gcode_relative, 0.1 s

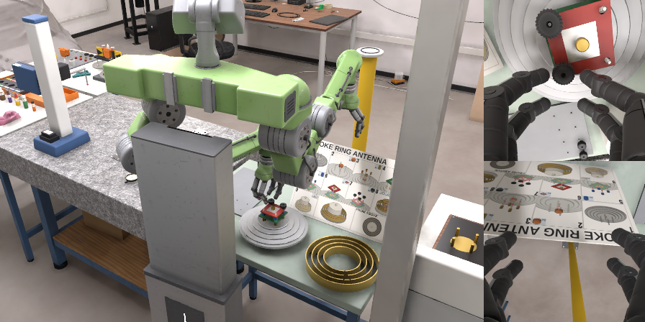R 590 -214 345, 0 0 -100, 0 100 0, 100, tips 18 -58 146, 18 58 147, -18 58 147, -18 -58 147. L 356 -21 132, 0 0 -100, -92 38 0, 31, tips 18 24 147, 18 -24 146, -18 -23 146, -18 24 147. Base. Camera -971 -641 1139, 76 41 -50, 47 -88 -2

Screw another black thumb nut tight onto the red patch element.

T1 G91 G1 X0.0 Y0.0 Z0.0 A0.0 B0.0 C0.0 S100.4
T2 G91 G1 X-0.5 Y0.7 Z-1.1 A0.1 B0.0 C0.3 S31.4
